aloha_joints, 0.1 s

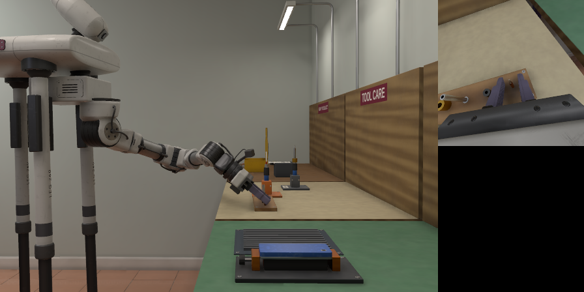R joints -63 72 94 126 152 76 -67, 792 -12 32, 77 2 -64, 2 -100 0, 28. Torso joints 592. Camera 868 -1431 255, -16 99 -4, 99 16 -1
[-1.097, 1.257, 1.639, 2.202, 2.656, 1.319, -1.168, 0.26, 0.592]

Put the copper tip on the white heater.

[-1.100, 1.258, 1.639, 2.202, 2.652, 1.311, -1.161, 0.00, 0.592]
